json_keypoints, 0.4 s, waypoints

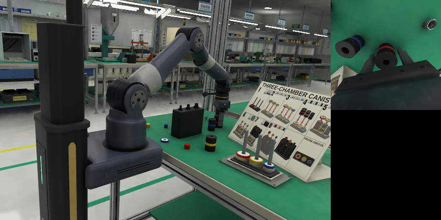R 651 49 28, 0 0 -100, 61 79 0, 65. Base. Camera -428 -757 413, 64 73 -25, 76 -64 7
{"arm": {"points": [650.8, 49.3, 148.4, 624.7, 15.7, 28.5, 676.7, 82.6, 28.4]}, "base": [0.0, 0.0, 0.000]}

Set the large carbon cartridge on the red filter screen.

{"arm": {"points": [650.8, 49.4, 148.8, 632.8, 26.1, 28.8, 668.7, 72.4, 28.7]}, "base": [0.1, -0.1, 0.000]}
